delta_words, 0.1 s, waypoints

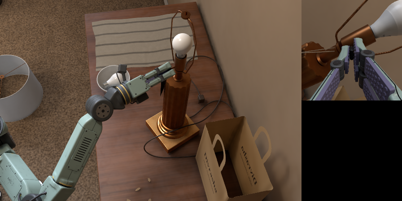R 55 880 658, 83 0 56, 27 -88 -40, 6. Camera 1338, 0 85 53, 100 0 0

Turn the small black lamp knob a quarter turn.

R left 1 tipaway 23 tipleft 16 close 5
